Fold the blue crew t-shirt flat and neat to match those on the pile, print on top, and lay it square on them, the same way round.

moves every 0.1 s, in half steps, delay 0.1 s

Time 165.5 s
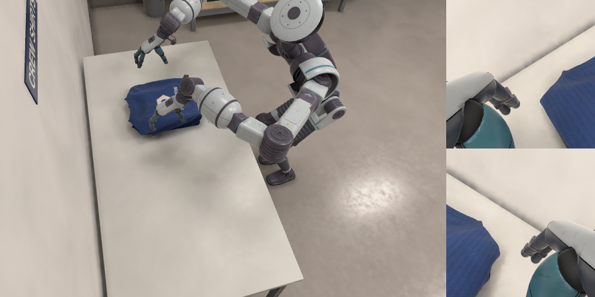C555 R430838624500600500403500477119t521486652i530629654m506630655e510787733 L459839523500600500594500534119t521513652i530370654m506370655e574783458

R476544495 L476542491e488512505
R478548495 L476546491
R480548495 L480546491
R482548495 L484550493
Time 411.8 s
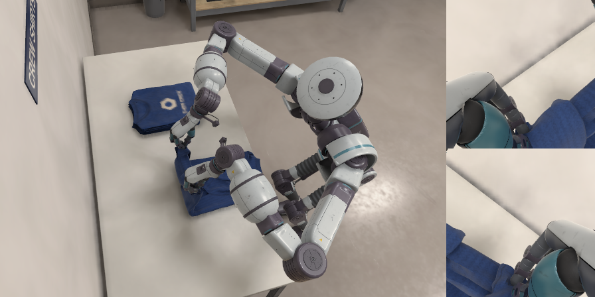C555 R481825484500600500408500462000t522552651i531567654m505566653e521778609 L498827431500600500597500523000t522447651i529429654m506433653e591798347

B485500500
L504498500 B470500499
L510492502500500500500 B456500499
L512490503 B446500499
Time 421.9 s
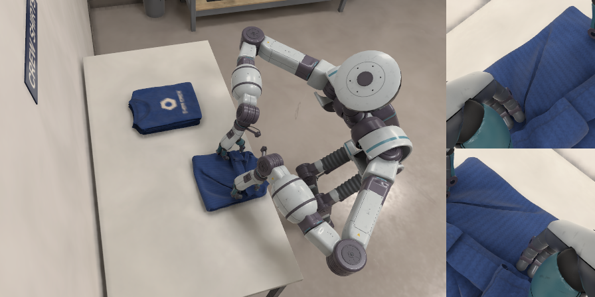C555 R541865501523597507410524462060t521518653i530598655m506598655e559794623 L556866449523597507594476522060t521482653i530402654m505402655e635815357

R526502509 L524502507500500498500
R526500507 L524500507
R526500507500500498500 L526500509502500498500
R526500509 L528500509502500498500
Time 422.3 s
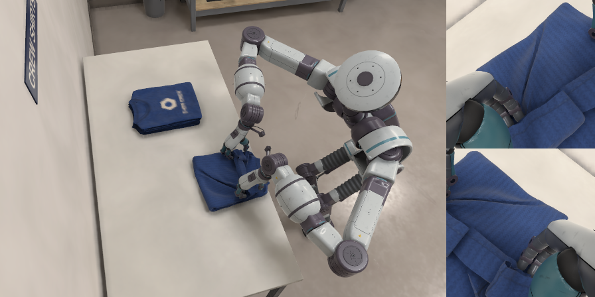C555 R546866502524597507411525463060t521518653i530598655m506598655e560794625 L561867451524597507594476523060t521482653i530402654m505402655e636816356

R524500509e504494504 L526500507
R524500507502500498500e502492504 L524500507500500496500e504492496
R524500507502500496500e502498502 L522500507
R522498507e504494506 L520498507
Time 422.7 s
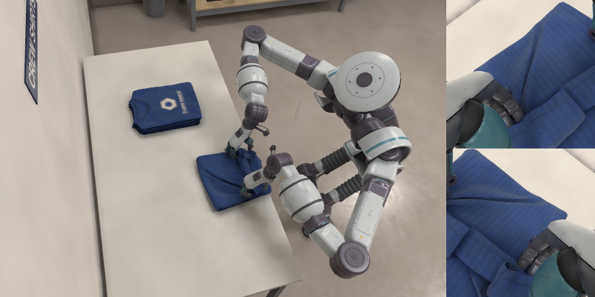C555 R551866504525597508411526463060t521518653i530598655m506598655e561794626 L567867452525597507594474522060t521482653i530402654m505402655e638816355

R522502507e502502502 L522506509502500496500
R518498505500500498500e504498504 L518498507
R516502505502500496500 L518502505e504504500
R514498505 L516498503500500498500e504500498
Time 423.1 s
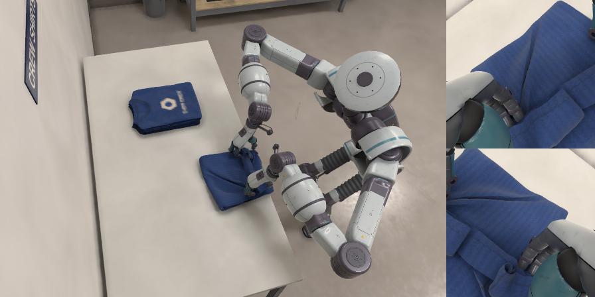C555 R556866506526596508411527463060t521518653i530598655m506598655e562794627 L571867454527596508593472522060t521482653i530402654m505402655e639815355

R516504505 L518506505
R512496503500500498500 L510496504
L506500502
hold
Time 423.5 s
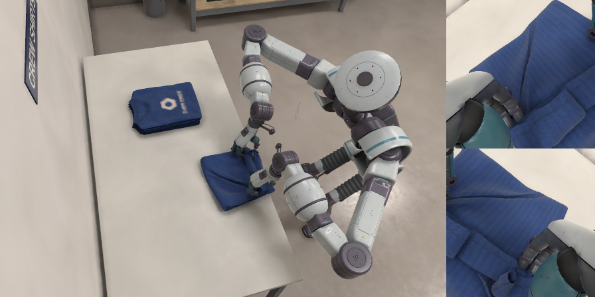C555 R559865506528596508412529463060t521518653i530598655m506598655e562794628 L574867455527596508593472522060t521482653i530402654m506402655e639815355

hold
hold
hold
hold
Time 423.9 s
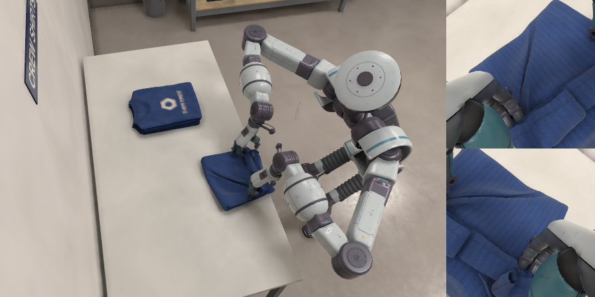C555 R559865506528596508412529463060t521518653i530598655m506598655e562794628 L574867455527596508593471522060t521482653i530402654m506402655e639815355

Li499501500
hold
R498498498t500503500i500497500m500497500 L498498500t500497500i500503500m500503500
R494494496t500506500m500498500 L496492498t500495500m500501500
R490488496t500502500i500499500m500499500 L492488498t500499500i501500500
R486484495t500503500i500498500m500497500e500482498 L488484497t500498500i500503500m500503500
R484482493t500504500i500495500m500495500e498484494 L484484497t500496500i500505500m500505500
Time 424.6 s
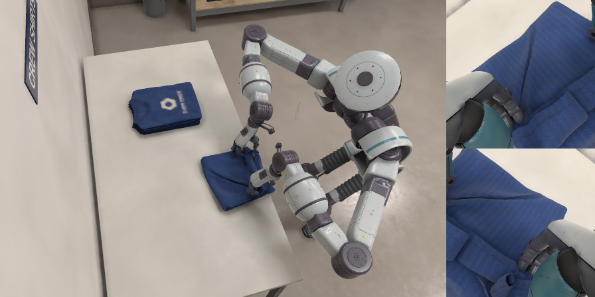C555 R558864506528596508412529463054t521522653i530596655m506597655e562794628 L573865455527596508593471522055t521479653i530404654m506403655e639815355

R484484493m500495500 L484484497m500505500
R482492493t500504500i500495500m500495500 L484492497t500496500i500505500m500505500
R478490491500500502500t500503500i500495500m500495500 L478488495t500496500i500505500m500505500
R480498493500500502500t500503500i500495500m500495500 L482498495t500496500i500505500m500505500
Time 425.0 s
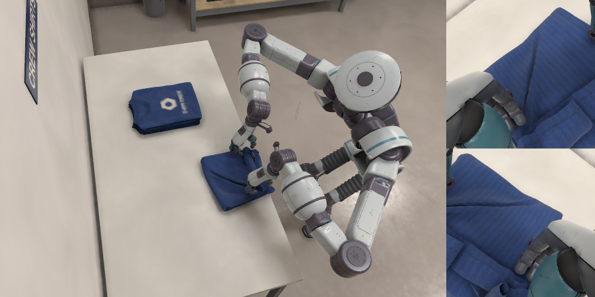C555 R554861505528596508412529463044t521526653i530590655m506591655e561791626 L570862454527596508593471522046t522475653i530409654m506409654e637813355

R480500493498500504500t500503500i500495500m500495500 L482500495500500502500t500496500i500505500m500505500
R478500491498500504500t500504500i500495500m500495500 L482500495498500504500t500496500i500505500m500505500
R480500491498500504500t500504500i500495500m500495500 L482500495498500504500t500495500i500505500m500505500
R480502493t500506500i500495500m500495500 L482502495498500504500t500495500i500505500m500505500
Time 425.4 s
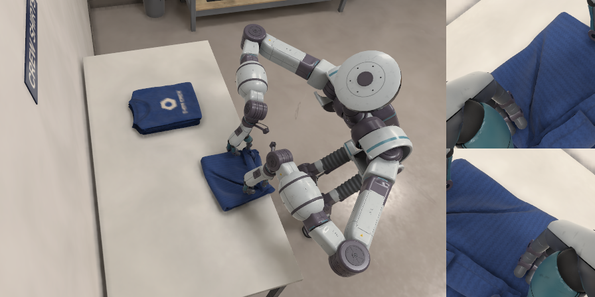C555 R550861503526596508411527463034t522530653i530584655m506584655e560792625 L566862453526596508593472522034t522471653i530416655m506416655e636813356

R482502495498500504500t500504500i500495500m500495500 L484502495500500504500t499495500i500505500m500505500
R484502495t500504500i500495500m500494500 L486502497500500504500t499495500i500505500m500505500
R488502495t500504500i500495500m500495500 L488502497t500495500i500505500m500505500
R490506496500500502500t500504500i500497500 L490506496t500495500
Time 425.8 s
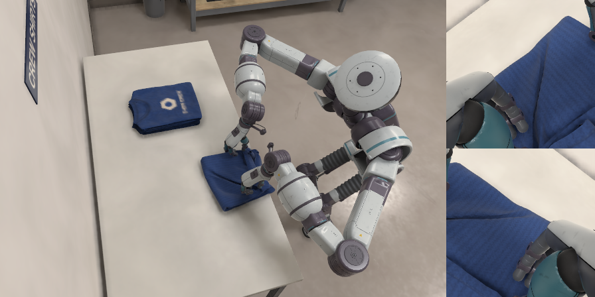C555 R546861502524597507411525463022t522535653i530577655m506577655e560792624 L562862452524597507594475522022t521464653i530422655m506422655e636814356

R492512498t500505500 L494514498500500502500t500497499e502500500
R496520498500500502500t500502499i500498499m500499499 L498520500t501490497i500506498m500503498
R500524500498500502500t500507498i500495498m500497499 L500524500498500502500t500498500i500501500m500501500
R502526500t499502500i500501500m500501500 L500526500498500502500t500497500i500502500m500501500
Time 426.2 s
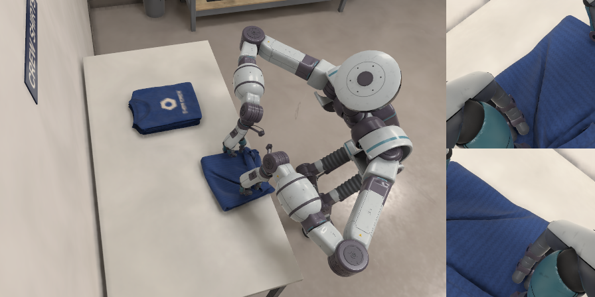C555 R544863501523597507410524463014t522540653i530574654m506574654e559793623 L561865452523597507594476522011t522458652i530427654m506426654e636814356

R500524500500500502500t500503500i500499500m500499500e498504498 L500524500t500493498i500505498m500503499
R500518500500500502500t501508498i500495499m500497499 L500518500500500502500t500502500i500498500m500499500
R500508500t500499501i500501501m500501501 Lt499504501i500496501
Rm500502501
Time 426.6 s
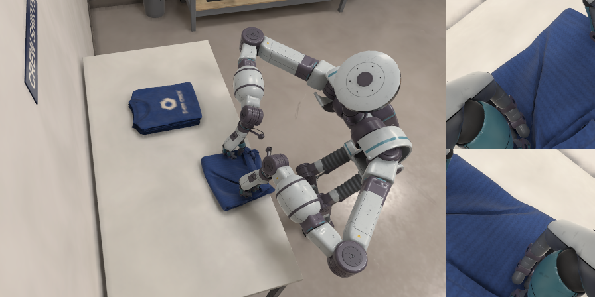C555 R544868501522597507410523463006t522546652i530570653m506572654e559795623 L561870452522597506595477523003t522453651i530431653m506428653e636817356

Li500498501
Ri500502500m500501500
Li500499500
Li500499500
hold
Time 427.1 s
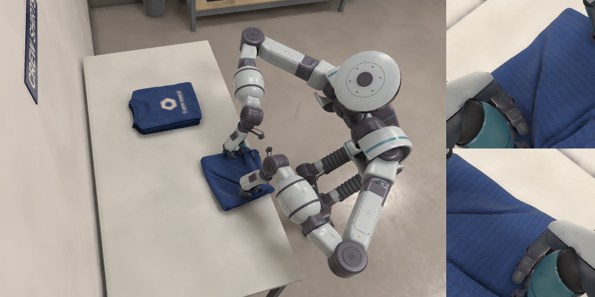C555 R544869501522597507410523463011t522542654i530574654m506574655e559795623 L561870452522597506595477523011t521458653i530426654m506426654e636818356

R500504500500500502500 L500504500500500502500
R502510500498500504500 L500510500498500504500
R502510500 L500510500
R500506500
L500502500
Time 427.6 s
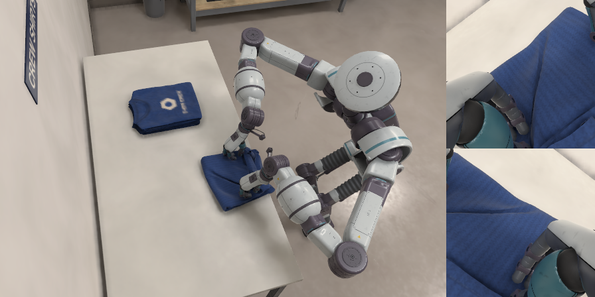C555 R544870501520598506410521462011t522542654i530574654m506574654e559796624 L561871452520598506595479523011t521458653i530426654m506426654e637818356

Lm500499501
Li500499501
hold
R500504500m500501500 L500504500
R500506500 L500506500
Ri500501501
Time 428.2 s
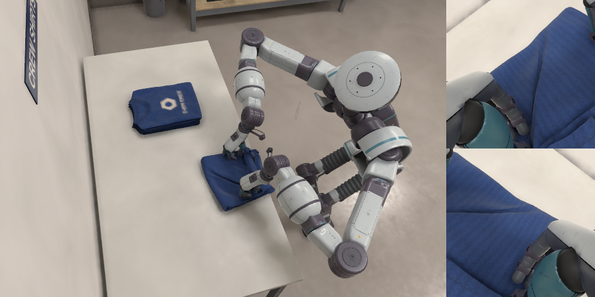C555 R544870501520598506410521462011t522542654i530574654m506574654e559796624 L561871452520598506595480523011t521458653i530426655m506426655e637818356

hold
Rm500501501
Lt501501500i501498500
Ri500502500
R500506500 L500506500m501499500
Li500498500
R500506500i500502501 L500506500t500500501
Ri500503501m500502501
Lt500499500i500499500
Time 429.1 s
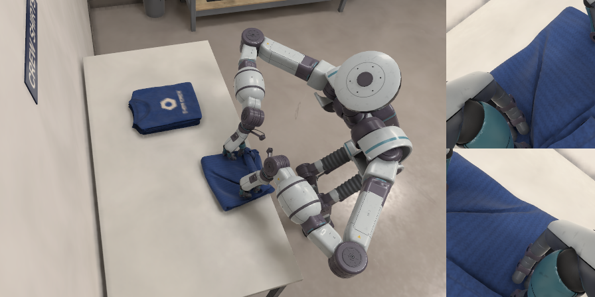C555 R544870501520598506410520462011t522542654i530573655m506574654e559796624 L561872451520598506595480523012t522459653i530426654m507426654e637819356

Lt500494498i499503500m499502500
hold
Lt500497499i500502500
L500506500
Lt500501500i500499500
L500506500
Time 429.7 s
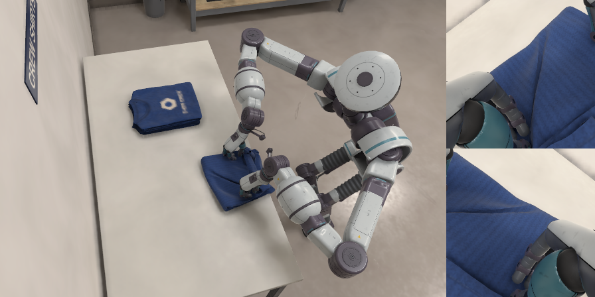C555 R544870501520598506410520462011t522542654i530574655m506574654e559796624 L561872452519598506595480523006t522455652i530429654m506428654e637819356

Ri501503501 Lt500502501m500499501
hold
Li500498501
Ri500504501
Li500499501
L500508500
Le502494498
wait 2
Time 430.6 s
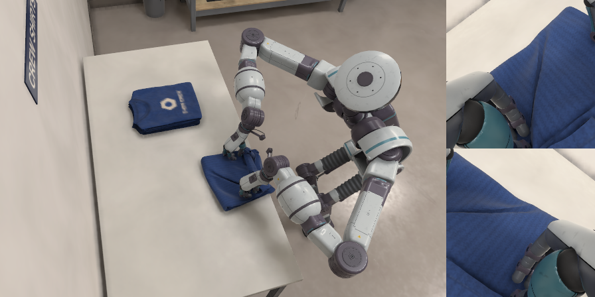C555 R544870501520598506410520462012t522542654i530574655m506574655e559796624 L561872452519598506595480523007t521456653i529429654m506429654e637818356

hold
Rm500502501
Lm500499500
R502506500500500502500t500496499i500507500m500506500 L504508500500500500500
R504506502500500504500t500499500i500504501m500503500 L508506502500500502500
R506506504498500504500t500497500i500507501m500506500 L510506502498500504500t500504501i500495501m500495501
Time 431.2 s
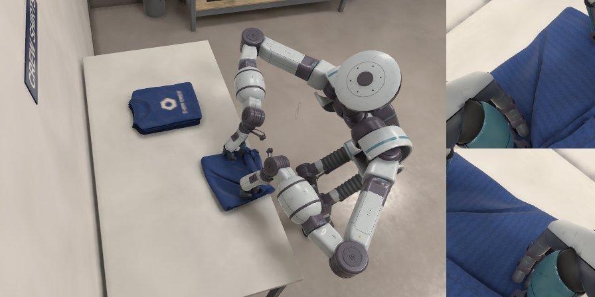C555 R545870501518598506409519462015t521541653i530575654m506576654e559796624 L561872452518598506595481523007t521456653i529429654m506429654e637818356

R506504504498500504500i500507501 L510506504498500504500t500502501i500497501m500498501
R508504504498500504500t500494500i500511501m501509501 L508506504498500504500t500505500i500495500m500495501
R508506504500500504500t500496500i500507501m501505501 L508508502498500504500t500502500i500497500m500498501
R506506504500500504500t500493500i500509500m500507501 L510508502t500505500i501495500m500495500
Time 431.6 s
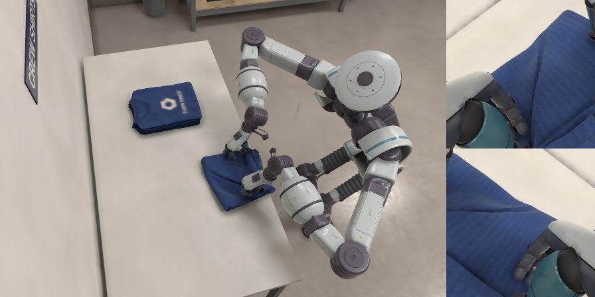C555 R546870502515599504409515462024t521538653i530581655m506582654e560797625 L563872452514599505596485523013t521459653i529425654m506425654e638818355

R506506504 L510506502498500502500m500497500
R506506504500500502500t500491500i500510500m500508500 L508506502t500508500i500493500m500493500
R506506502t500492501m500506501 L508508502t500506500i500495501m500496501
R506506502500500502500t501489500i500510501m500508501 L508508502500500500500t500508500i500493501m500493501
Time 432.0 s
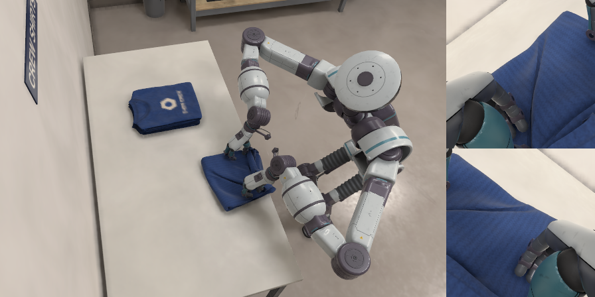C555 R547870502512599504408513462037t521531653i530587654m506588654e561797626 L564872452512599504596487523023t521463653i530420654m506420654e639819355

R506504504t500496500i500509501m500507501 L508506502500500502500t500507500i500494501m500494501
R506506504500500500500t500496500i500512501m499510500 L508508502t500509500i500491500m500491500
R504506502500500500500 L508508502i500493500
R504506502500500500500t500494500i500511500m500509500 L508508502498500500500t500509500i500491500m500491501
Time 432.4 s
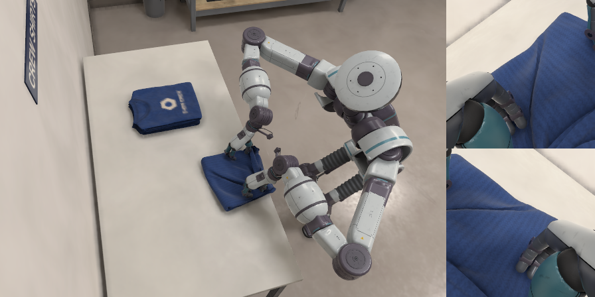C555 R549870503511599503408511462051t521524653i530595654m506596654e561797627 L566872453510599504597489523037t521471653i530414654m506413654e640819355

R504506504500500500500m500506500 L506508502t500508500i500492500m501492501
R504506504t500493500i500510499m500507500 L506506502t500510500i500489500m501490501
R504506504500500500500t500494500i500511499m500508500 L506506502t500512500i500486500m500487500
R504506502t500496500 Lt500516500i500483500m500485500
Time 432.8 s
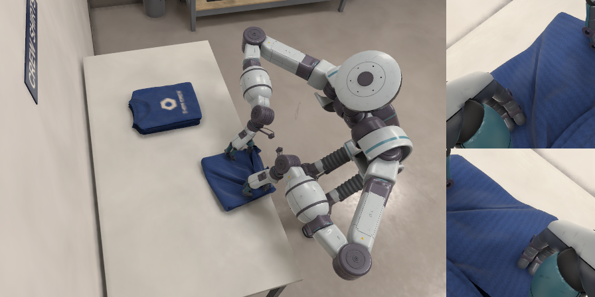C555 R550870503510599503408510462066t521517653i530603654m506604654e562797628 L567871453509600503597490523052t522478652i530406654m507405654e640819354

Ri500506500m500503501 Lt500515499i500484499m500485499
Rt500504500i500499501m500502501 Lt500512499m500488500
Rt501510499i500491501m500497500 Li500491500m499490501
Rt501518498i500486500m500494500 Lt500496501i500503501m499501501
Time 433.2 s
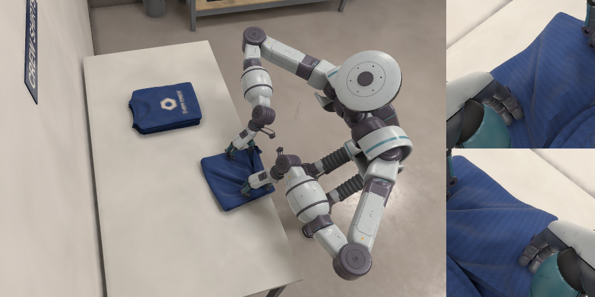C555 R551870504509600503408509462070t521517653i530607654m506607654e562798628 L568871453509600503597490523071t522487652i530396653m507394653e640819354

Rt501520497i500483499m500492499 Lt500485501i500511501m500506501
Rt501513498m500493500 Lt501478498i500516499m500508500
Rt500505500m500494500 L502508500t501480498i500515499m500508500
Rt500499501i500497500 Lt500490498m500507500
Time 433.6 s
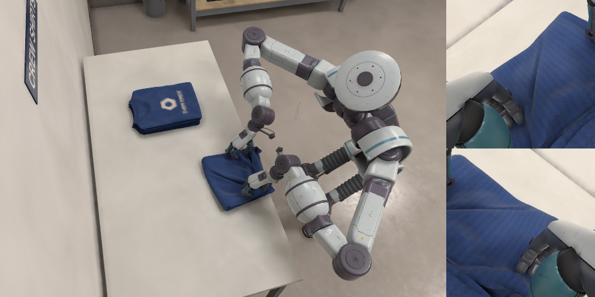C555 R550870504509600503408510462037t523537651i529591654m506597653e562798628 L567872453509600503597490524043t522468652i529408654m506402653e640819354

Rt499497502m500498501 Lt500499500m500506500
Rt499497501i500500501m500498501 Lt500503501i500503500m500504501
Ri500499501 Lm500503501
Rt500499500m500498500 Lt499503501i500501501
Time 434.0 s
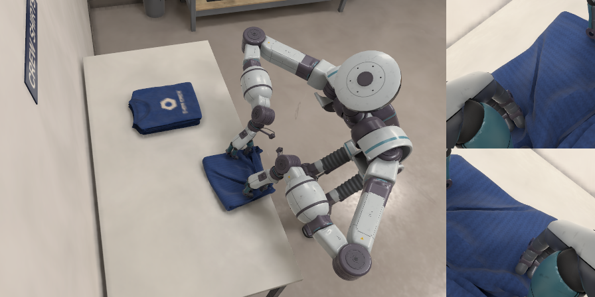C555 R551870504509600503408510462038t522534652i529590654m506594654e562798628 L567872453510600503597490524032t522464651i529414653m506409653e641819354

Rt500499500 Lt499503501
Rt500498500
Rt500498501i500501500 Lm500501500
Lt500502500
hold
hold
Lt500501501
hold
Li500499500
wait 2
R504504502t500498500i500502500m500500501 L506506502500500500500t500502500i500498501m499500501
